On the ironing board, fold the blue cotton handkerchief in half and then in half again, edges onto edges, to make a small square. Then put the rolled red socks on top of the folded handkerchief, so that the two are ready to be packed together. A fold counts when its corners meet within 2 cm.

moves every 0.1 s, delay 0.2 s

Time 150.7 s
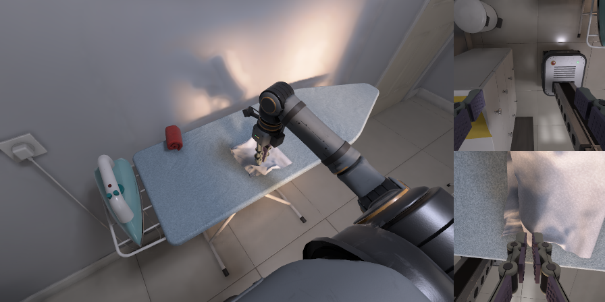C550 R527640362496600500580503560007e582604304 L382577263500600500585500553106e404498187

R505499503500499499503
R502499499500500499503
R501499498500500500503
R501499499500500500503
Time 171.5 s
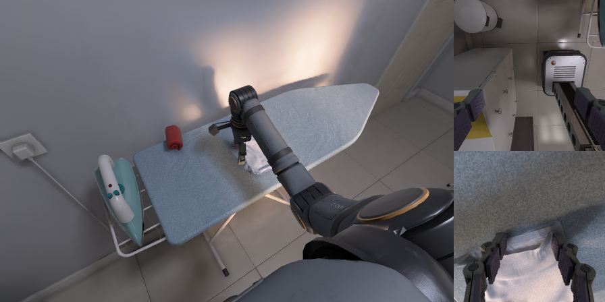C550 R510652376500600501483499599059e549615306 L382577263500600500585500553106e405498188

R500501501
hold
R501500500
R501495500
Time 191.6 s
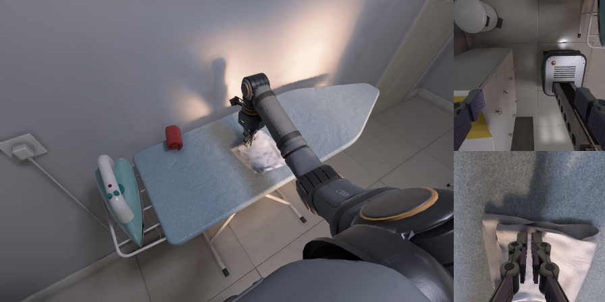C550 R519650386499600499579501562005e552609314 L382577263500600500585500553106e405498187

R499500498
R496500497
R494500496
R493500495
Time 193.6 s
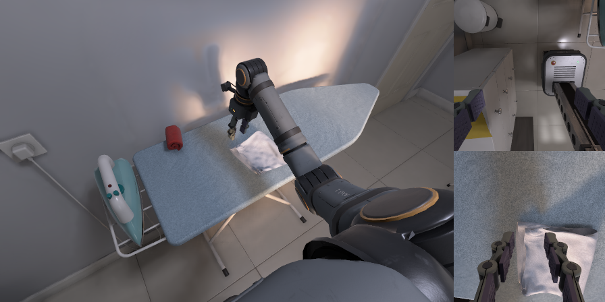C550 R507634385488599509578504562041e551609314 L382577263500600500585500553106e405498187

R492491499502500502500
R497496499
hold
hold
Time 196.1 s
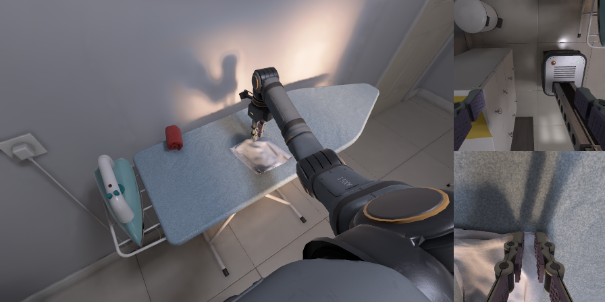C550 R527651397500600500579500562014e551603320 L382577263500600500585500553106e405498187

R500489499
R498480498
R495473497501500500506
R489469494502500502500
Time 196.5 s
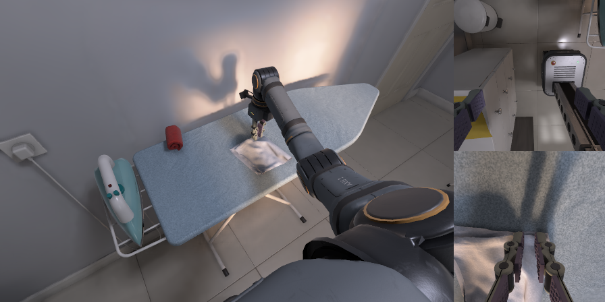C550 R527650397500600499579500562014e552603320 L382577263500600500585500553106e405498187

R481469490503500503520
R470471485505500506500
R462474481507500507519
R458476479508500509500
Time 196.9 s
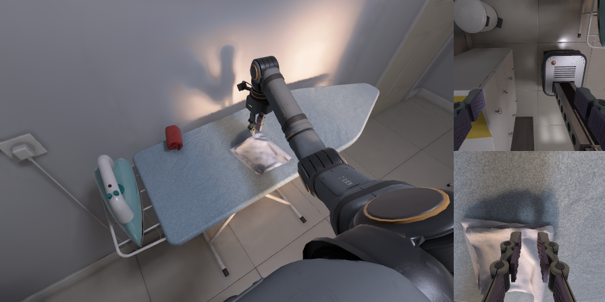C550 R524641396498600502579500562026e552602320 L382577263500600500585500553106e405498187

R459478479508500509511
R467482483506500508500
R476487487504500506500
R488493493
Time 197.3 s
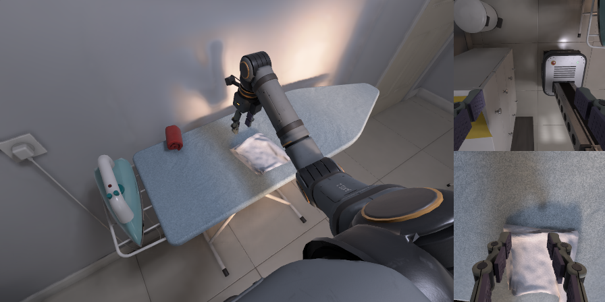C550 R510632389489599511579501562050e551607316 L382577263500600500585500553106e405498187

R495497497
hold
hold
hold
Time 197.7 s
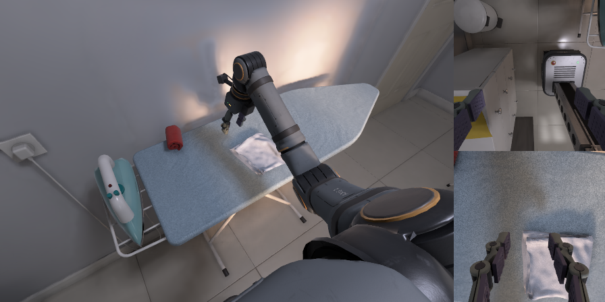C550 R504629386485598515578503562050e550609315 L382577263500600500585500553106e405498187

R495499499500502500503
R487500500501503500509
R474500501501506499500
R463501502501508499517
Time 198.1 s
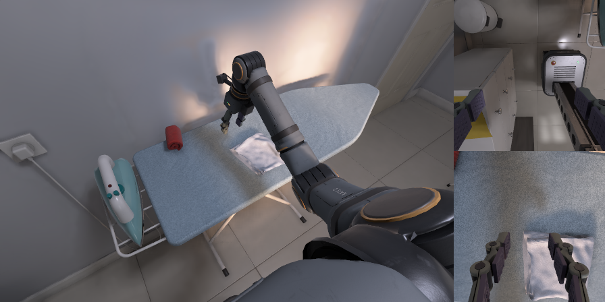C550 R503629386484598514579504561050e549609315 L382577263500600500585500553106e405498187

R452501502500511499500
R446502502500512499526
R443501502500513499500
R442501502501514499530
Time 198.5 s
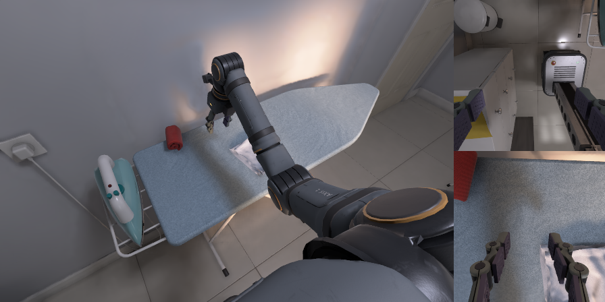C550 R490630387487598516585502553051e536609314 L382577263500600500585500553106e405498187

R442501502501514500500
R443501502502513500512
R448501502501512500500
R455501502501510500503
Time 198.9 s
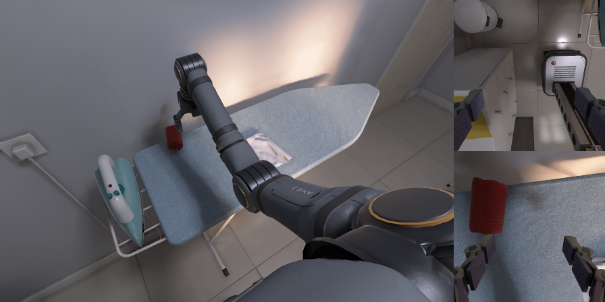C550 R469631388492598518593501538085e516604313 L382577263500600500585500553106e405498187

R467501502501508500500
R478500501501506500500
R489499501
hold
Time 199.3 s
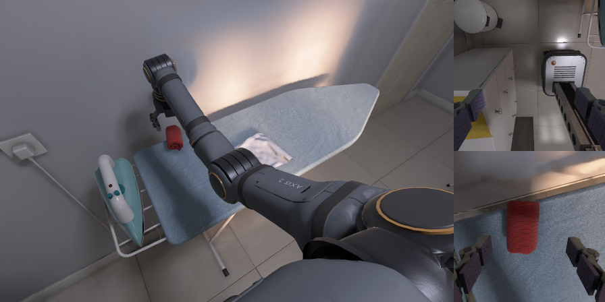C550 R454631389495598519596500527092e505594313 L382577263500600500585500553106e405498187

hold
R502499499
hold
hold
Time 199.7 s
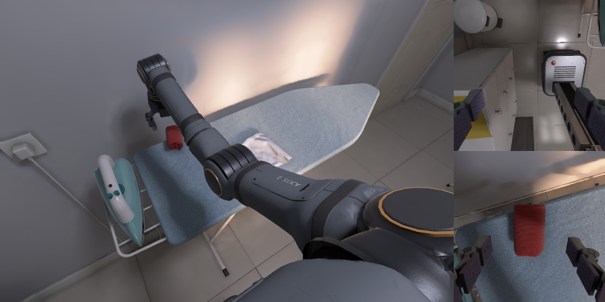C550 R452631389495598520597500525092e502591314 L382577263500600500585500553106e405498187

hold
hold
R502500500
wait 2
R502499500
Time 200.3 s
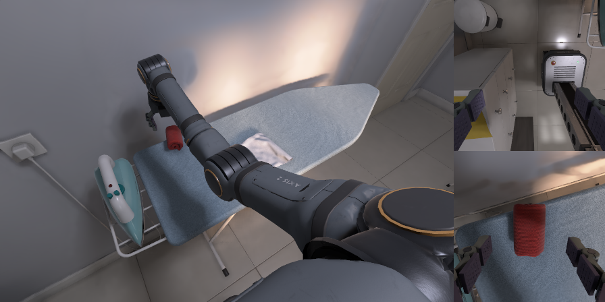C550 R452631389495598520597500525092e503592313 L382577263500600500585500553106e405498187

hold
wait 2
R501504500
R501511500
R501522501
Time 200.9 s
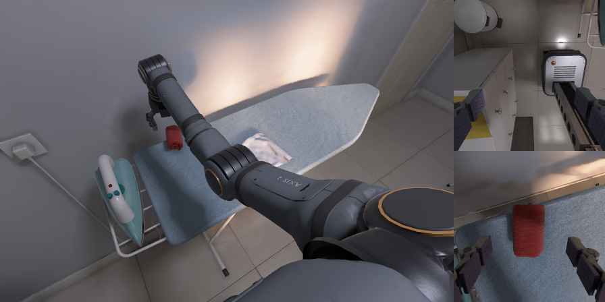C550 R452632389495598520597500525092e503592314 L382577263500600500585500553106e405498187

R501530502500500500496
R501532503
R501530503500500501492
R501524503
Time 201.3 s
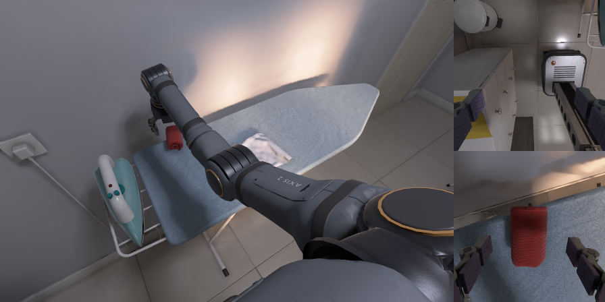C550 R452640390495598520597500525092e503592314 L382577263500600500585500553106e405498187

R501517502
R501509502501500500500
hold
hold
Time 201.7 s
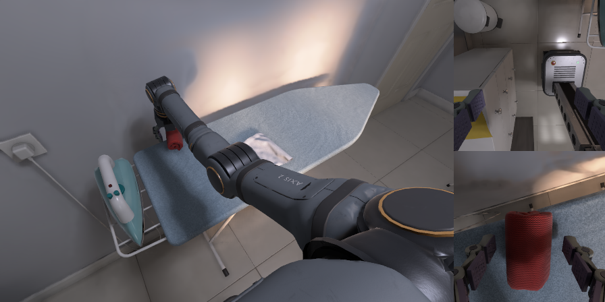C550 R451648391495598519597500525084e503591315 L382577263500600500585500553106e405499187

R502498499500500500460
R502499499500500500460
R502499499500500500460
hold
R502499499500500501466
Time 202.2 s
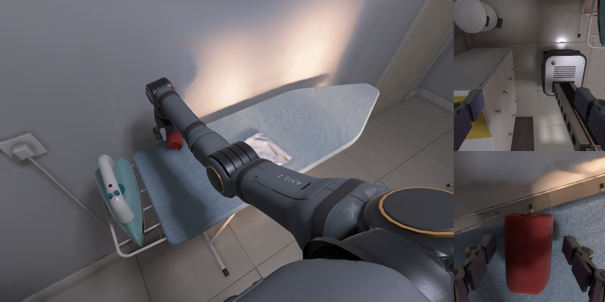C550 R451649391495598520597500525083e503591315 L382577263500600500585500553106e405498187

hold
hold
hold
hold
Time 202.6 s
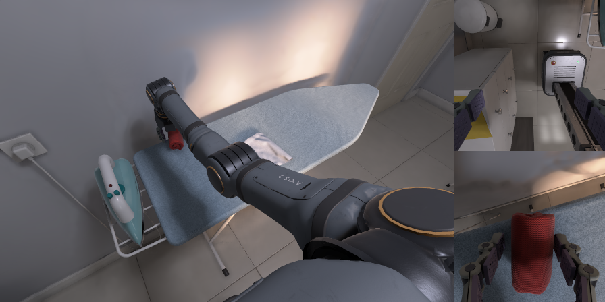C550 R451648392494598520597501525061e503591315 L382577263500600500585500553106e405498187

hold
hold
hold
R502502499500500499495
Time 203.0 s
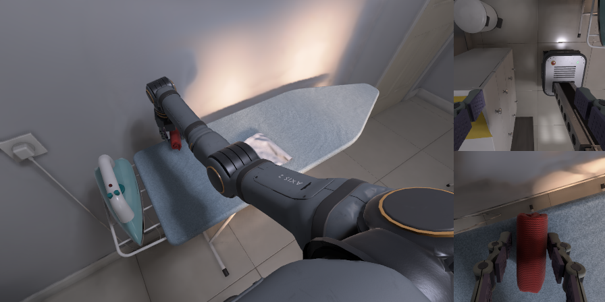C550 R451648392494598520597501525045e503591315 L382577263500600500585500553106e405498188

R502502499500500499494
hold
hold
hold
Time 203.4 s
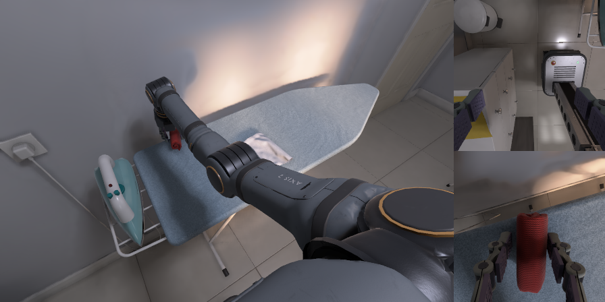C550 R451648392495598520597500525045e503591315 L382577263500600500585500553106e405498188

R502502499500500500506
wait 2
R506497499
R512490498
R522478496
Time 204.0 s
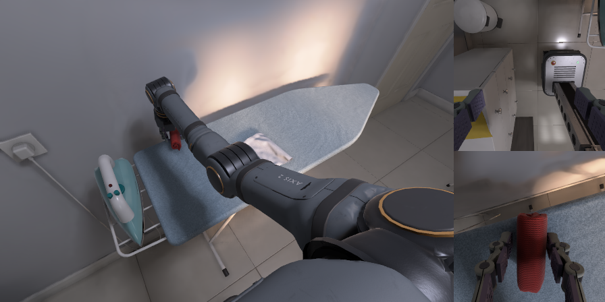C550 R451648392495598520597500525044e503591315 L382577263500600500585500553106e405498187

R530469494
R542467492
R551471490
R559481490
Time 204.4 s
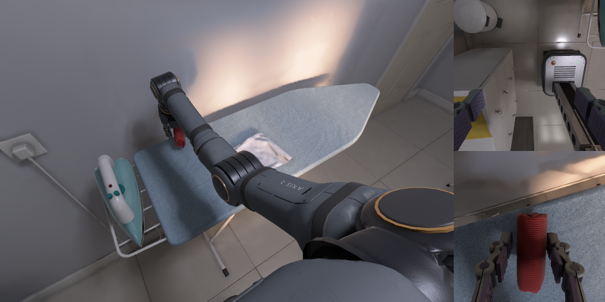C550 R457642390495598521597500525044e507597312 L382577263501600500585500553106e405498187

R562490490
R564496490
R564498489
R564499488
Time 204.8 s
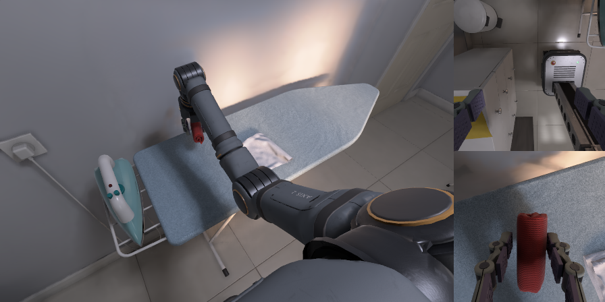C550 R473635388494598521597500525044e518607310 L382577263501600500585499553106e405499187

R564499488
R564499489
R564499490499500500500
R560503490
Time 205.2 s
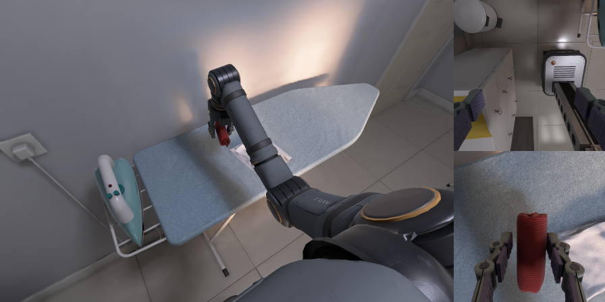C550 R497634384495598521597500525044e538613309 L382577263501600500585499553106e405499187

R554508491
R544515491
R535521493
R526524494
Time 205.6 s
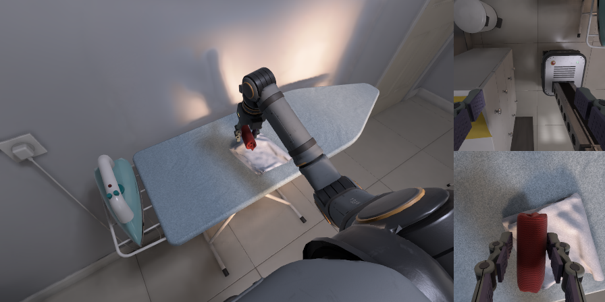C550 R515635381495598520597500525044e564611308 L382577263501600500585499553106e405498187

R518523496
R511519497
R505515498
R502509499
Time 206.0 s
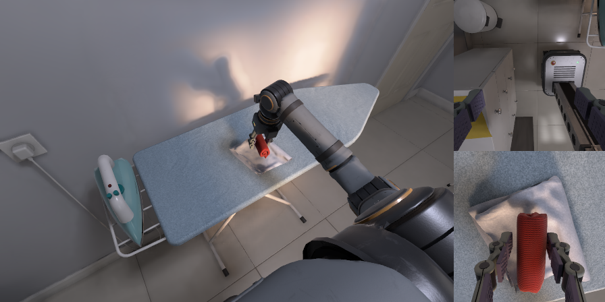C550 R528644379495598520597500525044e578606304 L382577263500600500585500553106e404498187

R500504499
hold
hold
hold
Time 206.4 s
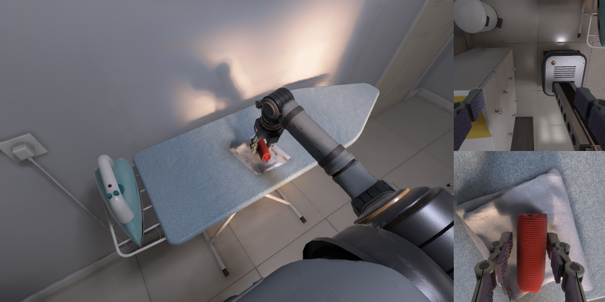C550 R529648379494598520597500525044e579607303 L382577263500600500585500553106e405498187

R500500499500500500520
hold
hold
hold
hold
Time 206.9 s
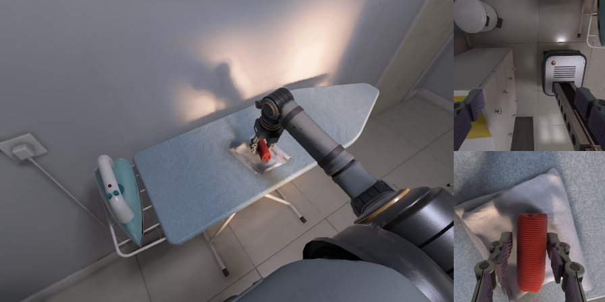C550 R529648379495598520597500525044e579607303 L382577263500600500585500553106e404498188

R501498499
R501498499500500500514
hold
hold
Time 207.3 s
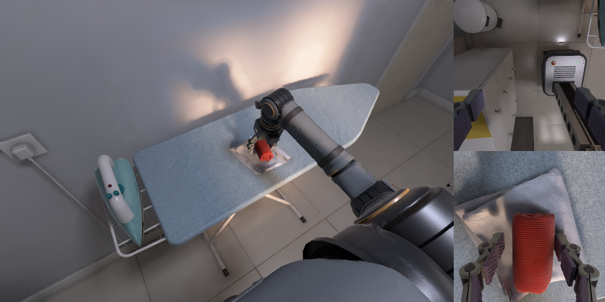C550 R529648379495598520597500525064e579607302 L382577263500600500585500553106e405498187

hold
R500498499
R501492498
R501484497500500500503
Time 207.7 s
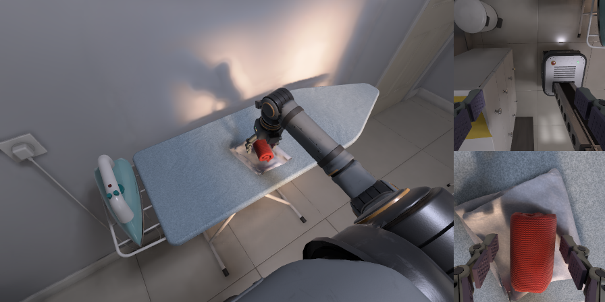C550 R529648379495598520597500525078e579607303 L382577263500600500585500553106e405498187

R502474495
R502467494500500500505
R502462493
R502459493
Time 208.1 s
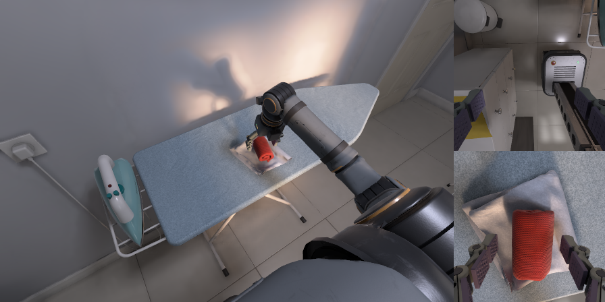C550 R529642378495598520597500525082e580605304 L382577263500600500585500553106e405498187

R502459493
R503460494
R502468495
R502477496
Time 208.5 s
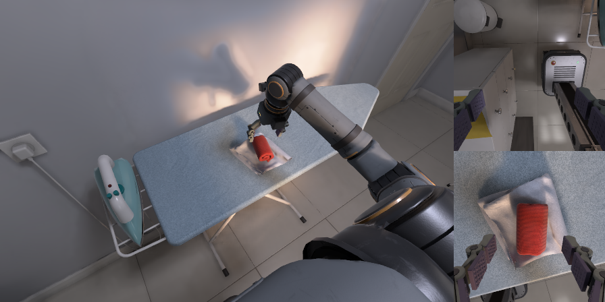C550 R529628376495598520597500525083e586598308 L382577263500600500585500553106e405498187

R501488497
hold
hold
hold
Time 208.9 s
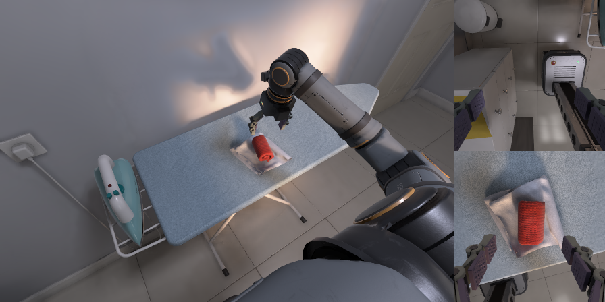C550 R530621375495598520597500525083e588592310 L382577263500600500585500553106e405498187

hold
hold
hold
R500499498
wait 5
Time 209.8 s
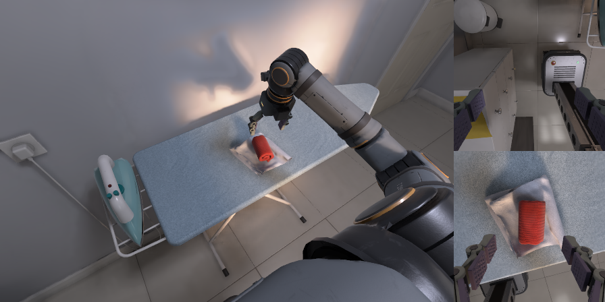C550 R530621375495598520597500525083e588592310 L382577263500600500585500553106e405498187

hold
hold
hold
hold
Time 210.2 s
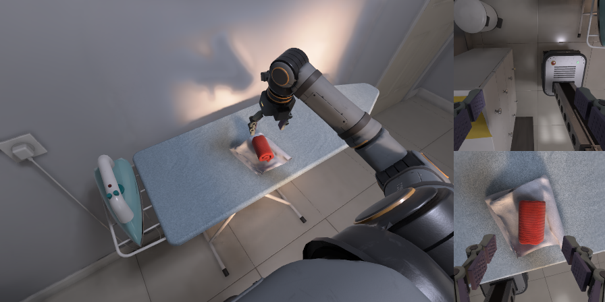C550 R530621375495598520597500525083e588592310 L382577263500600500585500553106e405498187

hold
hold
hold
hold
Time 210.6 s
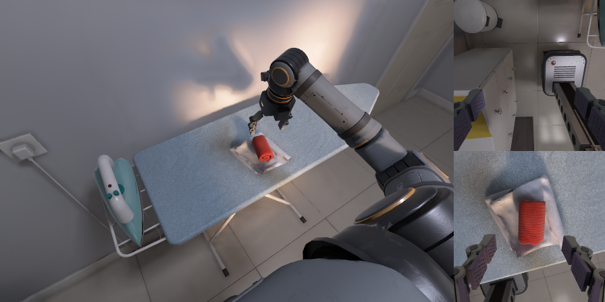C550 R530621375495598520597500525083e588592310 L382577263500600500585500553106e405498187

done
